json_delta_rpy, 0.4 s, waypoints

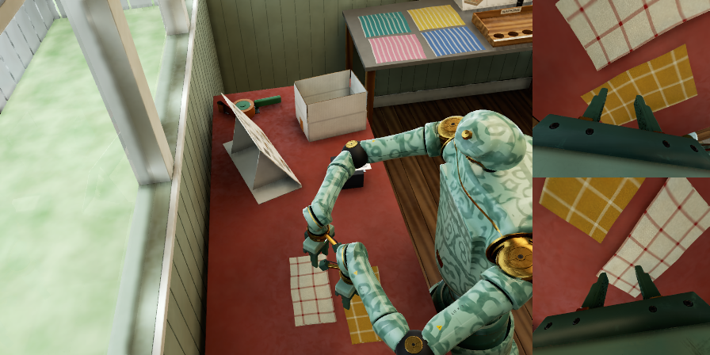R 522 -55 80, 0 1 -100, 65 76 1, 48. L 445 102 77, -1 0 -100, -64 -76 0, 48. Base. Camera 591 856 1353, 5 -72 -70, -99 3 -11

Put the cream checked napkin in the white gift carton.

{"right": {"position": {"x": 15.5, "y": 27.4, "z": -7.0}, "rotation": {"roll": 0.0, "pitch": -0.2, "yaw": 20.0}, "grip": 0.46}, "left": {"position": {"x": -23.7, "y": -13.2, "z": -7.1}, "rotation": {"roll": 0.1, "pitch": 0.4, "yaw": 19.9}, "grip": 0.46}, "base": {"forward": 0.0, "left": 0.1, "turn_left": 0.0}}
